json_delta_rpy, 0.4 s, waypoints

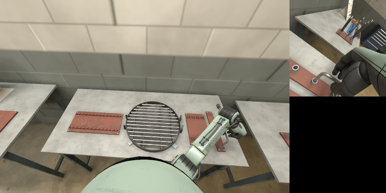R 427 -549 119, 1 4 -100, -12 -99 -4, 20, tips 19 37 149, 31 76 150, 8 75 150, -13 48 79. Head -3 49. Camera 108 -5 873, 66 -4 -75, -6 -100 0

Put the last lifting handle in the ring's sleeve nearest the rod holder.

{"arm": {"position": {"x": 0.0, "y": 0.0, "z": -6.0}, "grip": 0.04, "thumb": {"thumb_x": 0.1, "thumb_y": 7.8, "thumb_z": 0.0}, "index": {"index_x": 0.0, "index_y": -8.9, "index_z": 0.1}, "middle": {"middle_x": 0.0, "middle_y": -9.4, "middle_z": 0.1}, "ring": {"ring_x": 0.0, "ring_y": 0.6, "ring_z": -0.3}}, "head": {"pan": 0.2, "tilt": 0.1}}
